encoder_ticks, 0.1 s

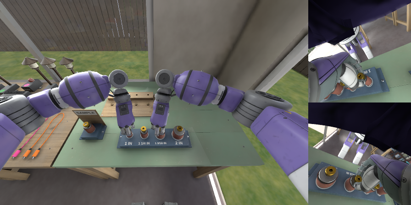R joints 89 24 -79 90 106 -97 -98, 378 -31 100, 0 1 -100, -96 27 0, 22, tips 15 28 125, 24 65 125, 6 65 125, -10 40 65. L joints 88 38 -78 96 107 -99 -105, 377 124 98, 0 -1 -100, 96 28 0, 18, tips 16 -30 124, 24 -63 125, 6 -63 125, -10 -41 57. Torso joints 463. Base. Head 0 48. Camera 151 0 528, 67 0 -74, 0 -100 0
3061,2321,1153,3071,3249,943,928,22,15,28,125,24,65,125,6,65,125,-10,40,65,3053,2481,1160,3139,3262,917,849,18,16,-30,124,24,-63,125,6,-63,125,-10,-41,57,463,0,0,2048,2047,2594

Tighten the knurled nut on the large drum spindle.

3075,2321,1134,3072,3260,953,931,21,15,30,124,24,64,125,7,65,125,-10,40,66,3070,2479,1140,3141,3270,924,850,4,16,-31,124,23,-63,125,6,-62,125,-10,-41,57,463,0,0,2048,2048,2594
